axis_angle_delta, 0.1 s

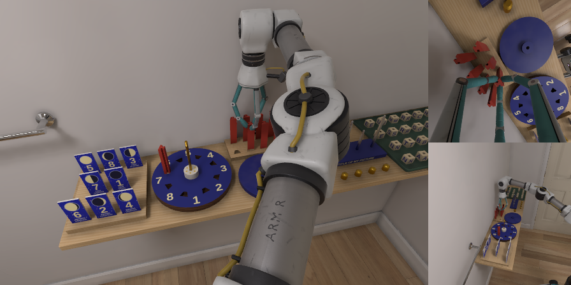R 705 -519 117, 0 0 -100, -43 90 0, 9, tips 0 -10 198, 8 5 199, -11 7 199. Base. Camera 101 -262 592, 75 -17 -64, -27 -96 -7

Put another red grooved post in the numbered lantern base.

position: -0.1 0.1 1.8; gripper: 1.6; thumb: 0.0 1.9 -0.8; index: -2.4 -1.5 -1.2; middle: 2.5 -1.5 -1.2
base: 0.0 0.0 0.0
